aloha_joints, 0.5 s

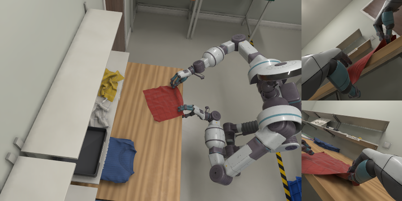R joints 60 75 -43 125 12 -15 66, 696 -235 821, 49 41 -77, 71 32 62, 0, tips 20 50 154, 33 61 155, 6 62 155. L joints 70 29 -87 122 -68 -95 85, 615 -27 761, 91 9 -40, -40 -4 -92, 95, tips 21 0 154, 30 -116 155, 6 -115 154. Torso joints 295. Base. Camera 852 932 2194, 1 -59 -81, -99 -10 7
[1.218, 0.503, -1.522, 2.131, -1.189, -1.654, 1.481, 0.80, 0.021, 0.000, 0.154, 0.030, -0.116, 0.155, 0.006, -0.115, 0.154, 1.044, 1.302, -0.748, 2.186, 0.213, -0.261, 1.152, 0.00, 0.020, 0.050, 0.154, 0.033, 0.061, 0.155, 0.006, 0.062, 0.155, 0.295, 0.000, 0.000, 0.000]

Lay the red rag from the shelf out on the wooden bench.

[1.218, 0.502, -1.518, 2.144, -1.189, -1.656, 1.466, 0.67, 0.021, -0.007, 0.153, 0.030, -0.107, 0.155, 0.006, -0.106, 0.154, 1.044, 1.302, -0.747, 2.186, 0.212, -0.261, 1.152, 0.00, 0.024, 0.078, 0.143, 0.029, 0.044, 0.147, 0.007, 0.052, 0.150, 0.295, 0.000, 0.000, 0.000]
